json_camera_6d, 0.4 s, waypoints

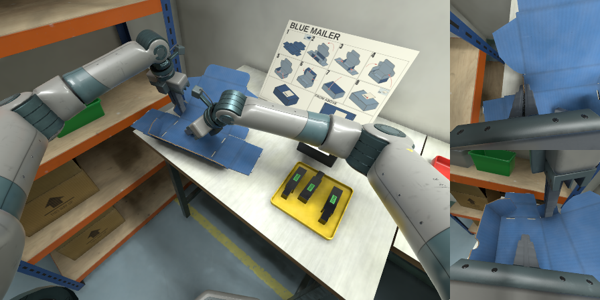R -126 -67 742, -55 15 82, 61 -60 52, 0. L -167 -158 801, 12 48 87, 89 35 -31, 2. Base. Head 9 48. Camera 528, 0 -67 -75
{"right": {"position": [-0.126, -0.067, 0.742], "rotation": [-0.572, -0.784, -0.241, 0.607, -0.602, 0.519], "gripper": 0.000}, "left": {"position": [-0.167, -0.158, 0.801], "rotation": [0.448, -0.808, 0.383, 0.887, 0.345, -0.307], "gripper": 0.002}, "base": [0.000, 0.000, 0.000], "head": [0.150, 0.841]}

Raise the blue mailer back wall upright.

{"right": {"position": [-0.087, -0.078, 0.714], "rotation": [-0.569, -0.797, -0.204, 0.592, -0.569, 0.571], "gripper": 0.000}, "left": {"position": [-0.179, -0.145, 0.792], "rotation": [0.310, -0.939, -0.147, 0.887, 0.342, -0.311], "gripper": 0.000}, "base": [0.000, 0.000, 0.000], "head": [0.151, 0.843]}
